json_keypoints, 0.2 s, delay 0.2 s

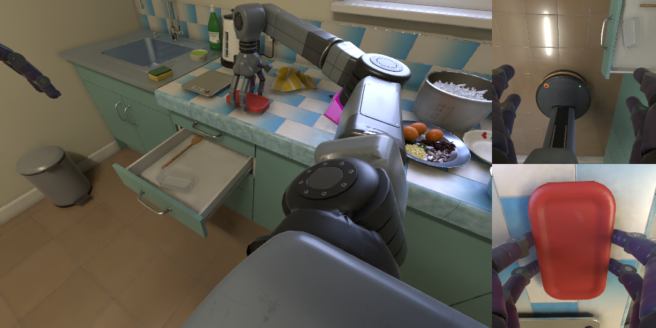R 500 -720 330, 0 -1 -100, 0 100 -1, 91, tips 22 -56 176, 22 54 176, -22 54 176, -22 -56 176. L 609 -98 568, 0 0 -100, 0 -100 0, 151, tips 22 88 176, 22 -88 176, -22 -88 176, -22 88 176. Camera 94 -69 747, 38 -59 -71, -84 -54 0
{"right": {"points": [499.7, -719.8, 449.7, 499.5, -775.8, 330.0, 499.9, -665.0, 329.4], "thumb": [22.1, -56.0, 175.9], "index": [22.1, 54.0, 175.7], "middle": [-22.1, 54.3, 176.0], "ring": [-22.1, -55.9, 175.8]}, "left": {"points": [609.1, -98.5, 688.2, 609.1, -184.1, 568.1, 609.0, -12.8, 568.3], "thumb": [22.1, 87.6, 175.9], "index": [22.1, -87.6, 175.9], "middle": [-22.1, -87.6, 175.9], "ring": [-22.1, 87.7, 175.9]}}

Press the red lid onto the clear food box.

{"right": {"points": [510.7, -698.8, 492.9, 510.5, -747.4, 373.1, 510.9, -651.6, 372.6], "thumb": [22.1, -32.0, 172.9], "index": [22.1, 16.0, 168.7], "middle": [-22.1, 19.3, 170.0], "ring": [-22.1, -17.9, 169.9]}, "left": {"points": [609.0, -98.4, 688.2, 609.1, -183.9, 568.2, 609.0, -12.6, 568.3]}}
